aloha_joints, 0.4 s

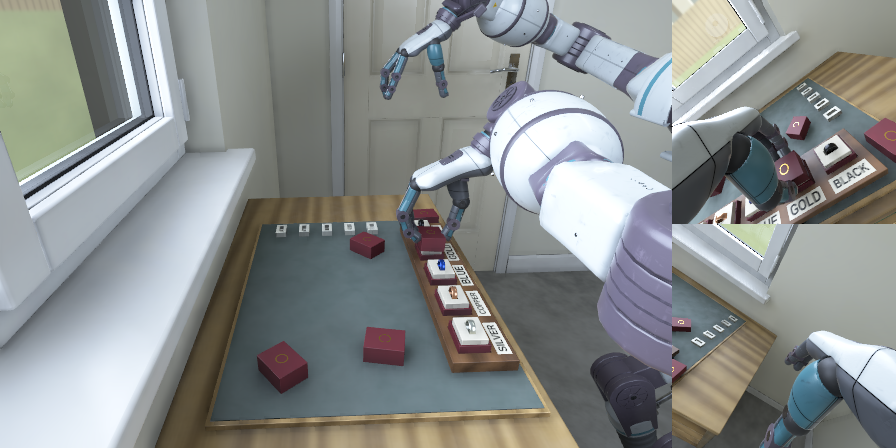R joints 81 99 -22 118 -89 74 -154, 589 -513 264, 0 0 -100, 100 0 0, 119, tips 21 -14 152, 30 130 154, 6 130 155. L joints 124 22 -86 123 50 -101 93, 636 -101 79, 6 3 -100, -100 3 -6, 38, tips 21 -28 153, 33 -86 154, 9 -86 154. Torso joints 272. Base. Camera 843 619 452, -4 -90 -44, -100 5 -1
[2.167, 0.379, -1.496, 2.145, 0.869, -1.759, 1.628, 0.32, 0.021, -0.028, 0.153, 0.033, -0.086, 0.154, 0.009, -0.086, 0.154, 1.416, 1.727, -0.377, 2.065, -1.548, 1.284, -2.690, 1.00, 0.021, -0.014, 0.152, 0.030, 0.130, 0.154, 0.006, 0.130, 0.155, 0.272, 0.000, 0.000, 0.000]

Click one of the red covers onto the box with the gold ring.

[2.139, 0.402, -1.473, 2.134, 0.897, -1.717, 1.619, 0.19, 0.024, -0.060, 0.143, 0.032, -0.071, 0.150, 0.008, -0.070, 0.149, 1.415, 1.724, -0.375, 2.065, -1.549, 1.287, -2.690, 1.00, 0.021, -0.014, 0.152, 0.030, 0.130, 0.154, 0.006, 0.130, 0.155, 0.272, 0.000, 0.000, 0.000]
